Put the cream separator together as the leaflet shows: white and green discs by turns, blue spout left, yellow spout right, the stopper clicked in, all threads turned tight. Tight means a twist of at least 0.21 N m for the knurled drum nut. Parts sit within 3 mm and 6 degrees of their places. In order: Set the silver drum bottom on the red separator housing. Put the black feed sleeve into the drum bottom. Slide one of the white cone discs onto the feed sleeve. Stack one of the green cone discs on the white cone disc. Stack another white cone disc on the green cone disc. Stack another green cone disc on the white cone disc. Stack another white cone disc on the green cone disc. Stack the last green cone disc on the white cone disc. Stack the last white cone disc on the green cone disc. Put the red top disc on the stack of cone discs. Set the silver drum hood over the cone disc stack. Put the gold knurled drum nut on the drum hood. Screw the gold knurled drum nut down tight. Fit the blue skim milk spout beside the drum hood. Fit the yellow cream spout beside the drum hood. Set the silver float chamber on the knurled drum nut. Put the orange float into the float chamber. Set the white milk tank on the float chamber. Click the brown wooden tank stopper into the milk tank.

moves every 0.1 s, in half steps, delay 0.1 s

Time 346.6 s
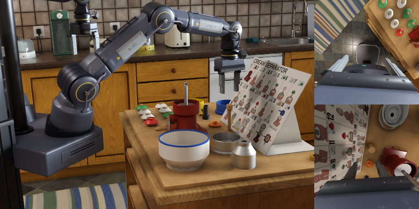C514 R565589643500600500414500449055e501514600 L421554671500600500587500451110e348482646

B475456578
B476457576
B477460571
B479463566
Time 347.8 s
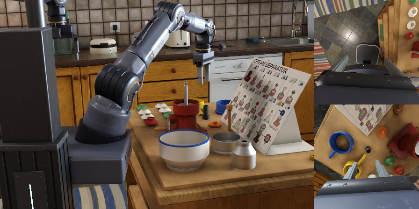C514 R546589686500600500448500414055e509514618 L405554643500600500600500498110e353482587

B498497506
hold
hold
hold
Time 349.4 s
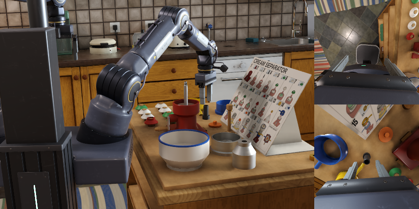C514 R548615681500600500447500415055e514520620 L405554642500600500600500500110e354482584

R498542498
R498522498
R498504498
hold
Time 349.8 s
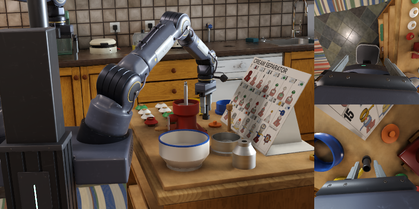C514 R548621681500600500447500415043e514523622 L405554642500600500600500500110e354482584

R498498498500500500474
hold
hold
hold
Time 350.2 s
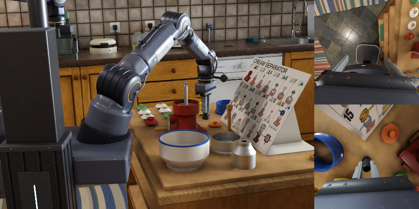C514 R548621681500600500447500415022e514523622 L405554642500600500600500500110e354482584

hold
R498496500502500500493
hold
R498498498
hold
R496492498500500500504
R493466491
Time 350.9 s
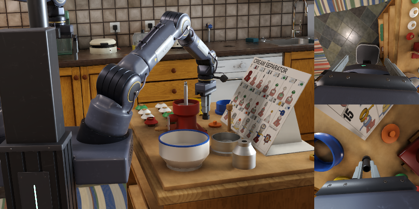C514 R548621681500600500447500415021e514523622 L405554642500600500600500500110e354482584

R490434483
R484410470
R479400461
R472396452
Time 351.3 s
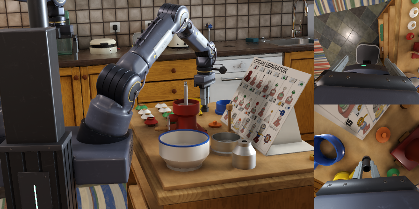C514 R545606677500600501447501415021e511510613 L405554642500600500600500500110e354482584

R469402444
R464412435
R459418426
R455426420
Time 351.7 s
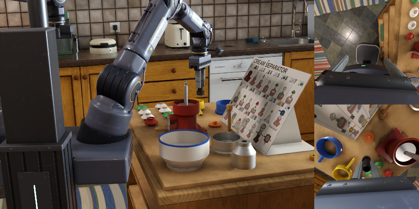C514 R540588666500600501447501415021e506498602 L405554642500600500600500500110e354482584

R454432418
R452436414
R452442414
R459456426
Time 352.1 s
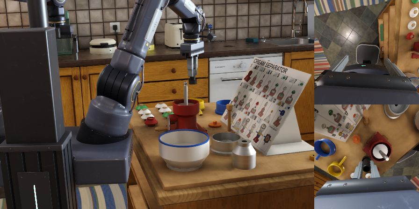C514 R529572646500600501447501415021e499485575 L405554642500600500600500500110e354482584

R469470444
R482484468
R492494487
hold
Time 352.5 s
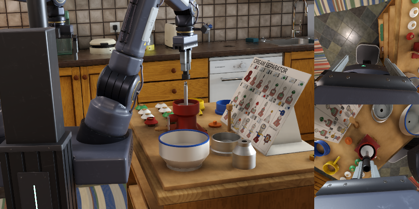C514 R524566636500600501447500415021e497484566 L405554642500600500600500500110e354482585

hold
R498518498
R498540498
R498560500
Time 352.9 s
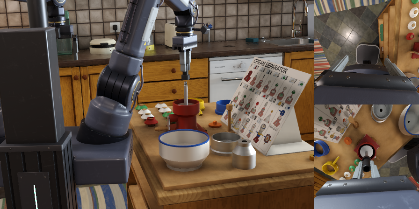C514 R524568636499600500447500415021e498484567 L405554642500600500600500500110e354482584

R498572500
R498580498
R498576498
R498556498
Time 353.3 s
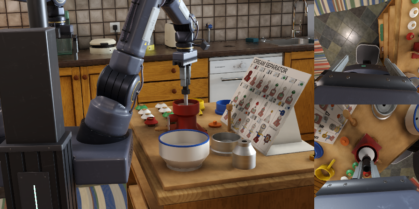C514 R524583636499600500447500415021e499485573 L405554642500600500600500500110e354482584

R498538498
R498518498
hold
R500500498
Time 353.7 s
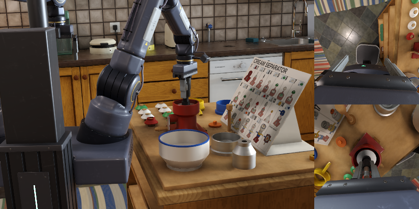C514 R524593636499600500447500415021e500486578 L405554642500600500600500500110e354482584

hold
R500500498500500500514
hold
hold
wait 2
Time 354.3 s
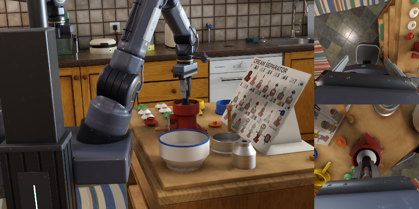C514 R524593636499600500447500415030e500486578 L405554642500600500600500500110e354482584

R498498498
R498494498
R498474498
R498456498502502500534
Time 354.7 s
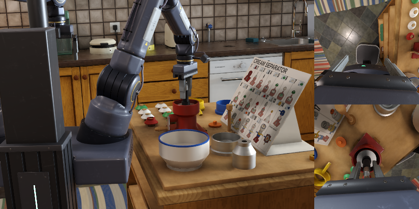C514 R524592636499600500447500415035e500486578 L405554642500600500600500500110e354482584

R498462500503504504500
R489482511505504507500
R448512558509508511500
R406536607512512516500
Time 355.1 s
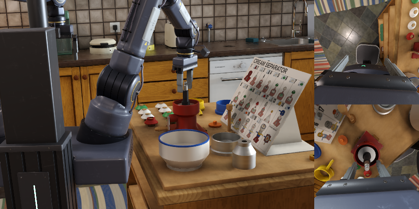C514 R519587641494600505443501418069e500486577 L405554642500600500600500500110e354482584

R401546613514514518500e514526580
R416548594516516520500
R425550583518516520500
R425554583518516520500
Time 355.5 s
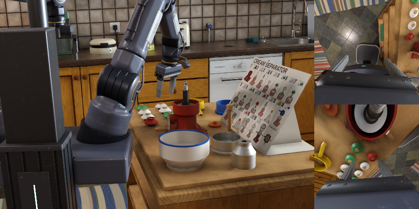C514 R500598663481597516435500424069e502491594 L405554642500600500600500500110e354482584

R427558584518516518500
R436562579518514514500
R448562560515510512500
R465554540509506507500
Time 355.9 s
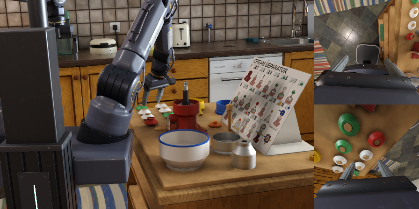C514 R487610678473592528428500430069e503498605 L405554642500600500600500500110e354482584

R483532520506504503500
hold
R498500498
hold
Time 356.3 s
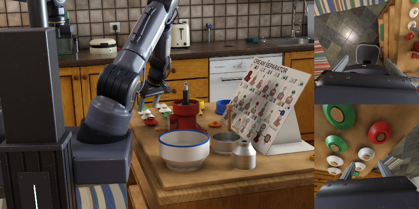C514 R484616682472591531426500432069e504504612 L405554642500600500600500500110e354482584

hold
hold
R500498498
hold
R500498498
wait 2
R500524498
R500548496
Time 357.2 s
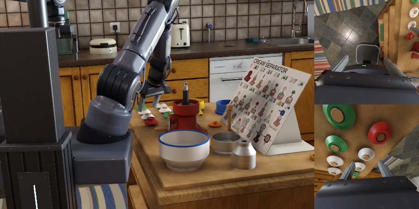C514 R484616682472591531426500432069e504504612 L405554642500600500600500500110e354482584

R499548496
R498530498
R498514498
hold
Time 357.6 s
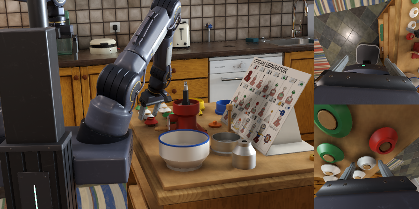C514 R484626682472591531427500432069e507510617 L405554642500600500600500500110e354482584

hold
R500498498500500500483
hold
hold
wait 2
